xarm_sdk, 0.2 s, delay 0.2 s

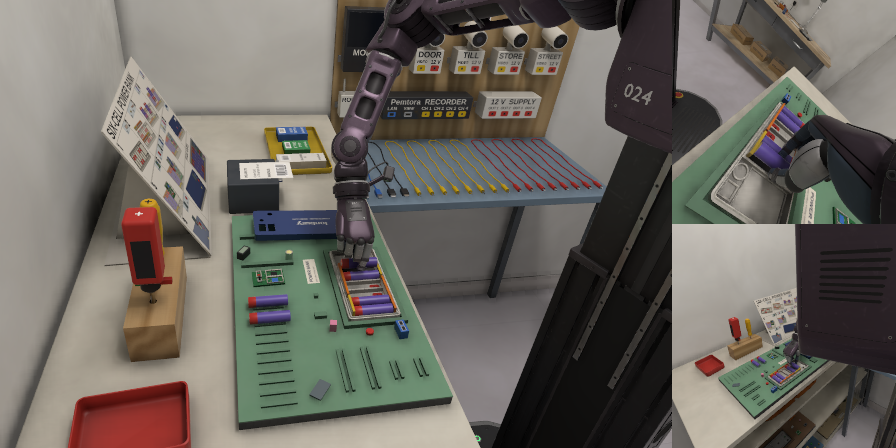R 301 -304 48, -1 0 -100, 35 94 0, 7, tips 13 25 104, 13 51 105, 5 38 53, -8 35 47, -18 35 43. Base. Camera 736 280 603, -45 -70 -55, -86 51 7
arm.set_servo_cartesian([301.4, -304.0, 47.6, -179.8, -0.2, 159.5])
arm.set_gripper_position(70)
arm.move_thumb(12.5, 25.3, 104.4)
arm.move_index(13.0, 50.9, 105.2)
arm.move_middle(5.3, 38.2, 52.6)
arm.move_ring(-8.1, 35.4, 46.9)
arm.move_little(-18.2, 34.8, 42.6)
base.move(0.0, 0.0, 0.0)

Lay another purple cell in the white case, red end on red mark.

arm.set_servo_cartesian([302.4, -304.1, 45.2, -180.0, -1.6, 159.5])
arm.set_gripper_position(0)
arm.move_thumb(13.7, 38.8, 100.4)
arm.move_index(15.0, 38.1, 100.3)
arm.move_middle(5.3, 38.2, 52.5)
arm.move_ring(-9.1, 36.4, 46.9)
arm.move_little(-17.8, 34.4, 43.4)
base.move(-0.1, 0.0, 0.0)
